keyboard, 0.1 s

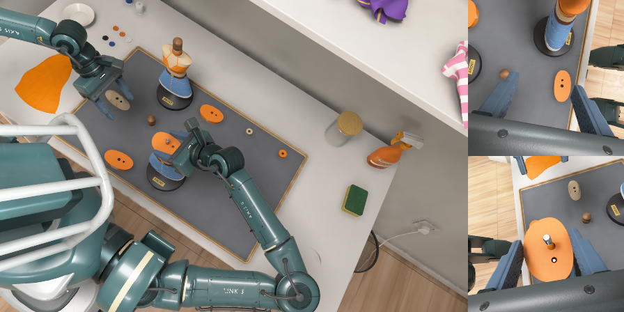R -21 821 344, -64 64 43, 56 1 83, 57. L -152 836 452, 43 86 -27, -52 0 -85, 67. Base. Camera 1074, 17 92 36, 98 -18 0

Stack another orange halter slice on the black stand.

R> f11 x3
